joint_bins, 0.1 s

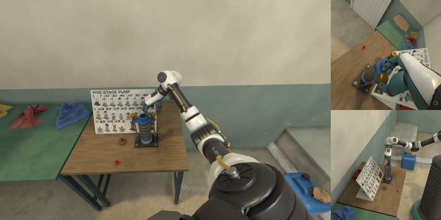R joints 36 37 83 67 -98 -50, 519 -384 244, 0 1 -100, 56 83 1, 32, tips 15 23 124, 24 70 126, 7 70 125, -10 41 65, -21 39 60. Torso joints 444. Base. Head -42 41. Camera 55 -62 756, 57 -50 -65, -67 -75 0

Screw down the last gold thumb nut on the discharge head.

135 125 118 125 119 113 84 128 128 128 128 128 128 128 128 128 128 127 128 128 128 128 128 128 128 128 128 128
